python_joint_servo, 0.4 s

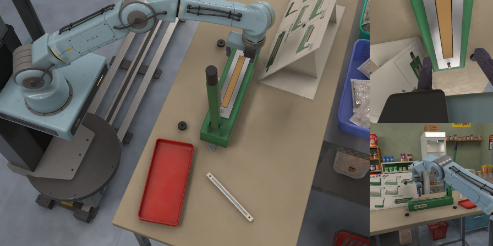R joints -30 57 -25 44 -9 99 73, 691 258 118, 0 0 -100, -100 0 0, 65. Torso joints 456. Base. Camera 823 -599 1329, -18 42 -89, 94 34 -3
arm.servo_j([-0.532, 0.994, -0.428, 0.773, -0.165, 1.720, 1.280])
arm.gripper.move(0.065)
torso.move(0.456)
base.move(0.000, 0.000, 0.000)

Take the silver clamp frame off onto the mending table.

arm.servo_j([-0.501, 0.946, -0.422, 0.912, -0.128, 1.606, 1.254])
